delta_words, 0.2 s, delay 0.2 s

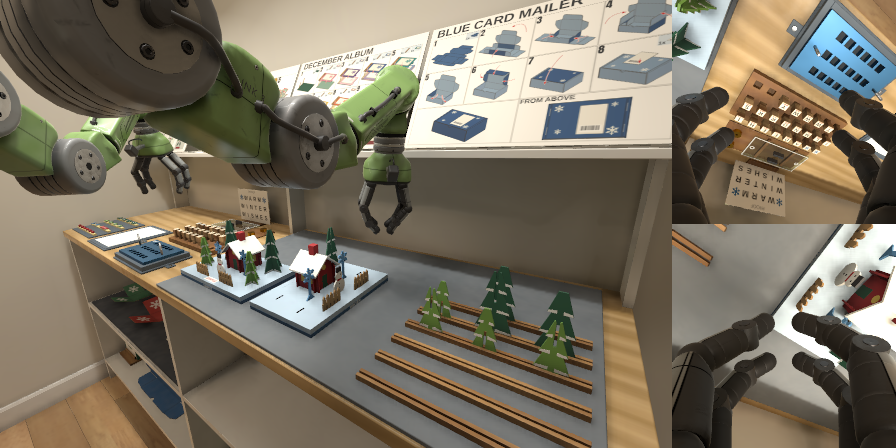R 88 182 625, -8 99 8, -100 -8 0, 12, tips 18 -14 147, 18 14 147, -18 14 147, -18 -15 147. L -482 113 860, 0 98 21, -99 -2 11, 85, tips 18 50 147, 18 -51 146, -18 -51 146, -18 51 146. Base. Camera 348, -1 27 96, 100 5 0

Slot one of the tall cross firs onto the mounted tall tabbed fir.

R right 55 near 46 tipaway 2 ccw 18 close 1t500500499i500500500m500499500r500500500 L right 0 tipaway 0 close 1t500499500i500500500m500500500r500500500 B500500500
